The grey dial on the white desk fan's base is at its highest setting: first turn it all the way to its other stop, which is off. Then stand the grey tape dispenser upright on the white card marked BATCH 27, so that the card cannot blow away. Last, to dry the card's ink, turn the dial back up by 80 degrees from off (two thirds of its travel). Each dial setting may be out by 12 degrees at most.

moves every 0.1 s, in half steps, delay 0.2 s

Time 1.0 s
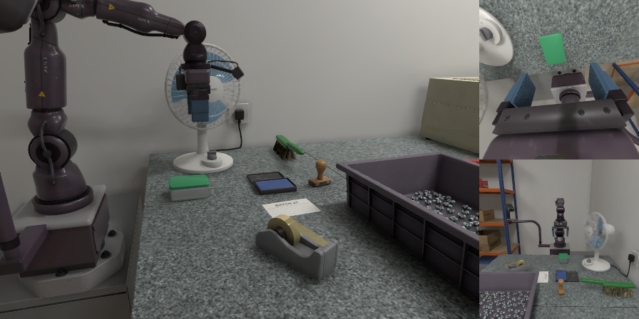C518 R475536440500600500523500403094e403475422

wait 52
R504504505502494493460
R509510508504486485460
R511514514506482481462
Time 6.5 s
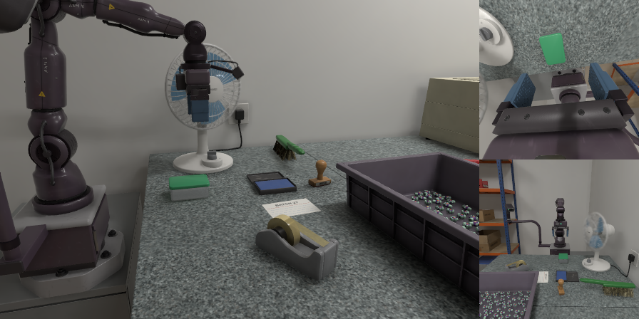C518 R475537440502600501525500403086e403475422

R513514518508478477500
R513516520511476474500
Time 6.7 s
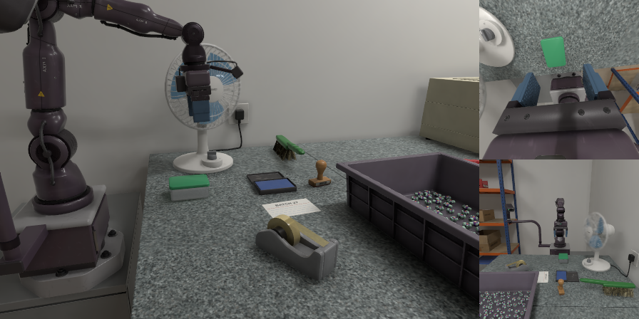C518 R477538442509600503531500405048e401475422

R511518522511476474500
R511518524512476476500
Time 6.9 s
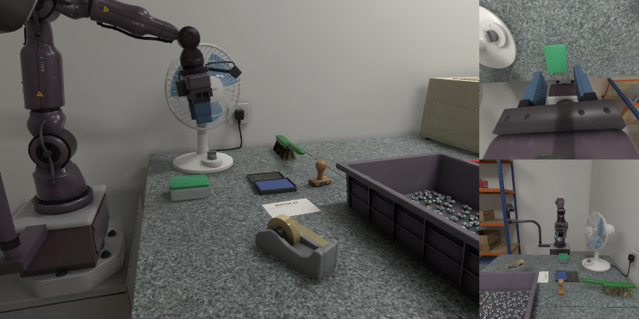C518 R478540443516598507538500408048e399474421

R509518528515476476500
R506518528515476476500
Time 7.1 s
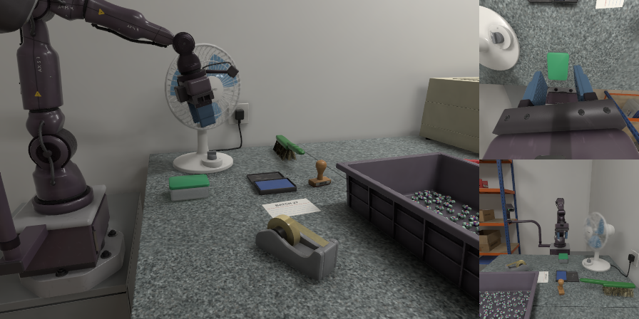C518 R479542447526595515549500413048e397474421

R504520529515478476500
R504524535517476480500
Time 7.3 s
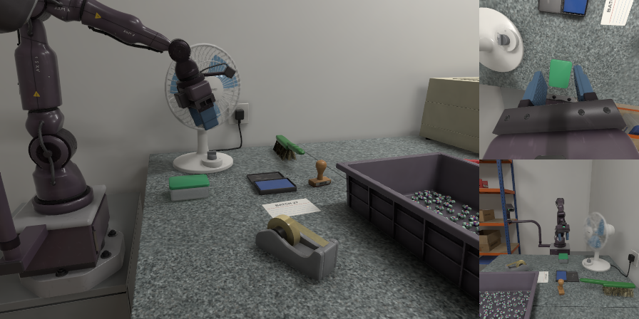C518 R480544450533591523557500418048e396474420

R500524540519476478500
R497526542520476480500
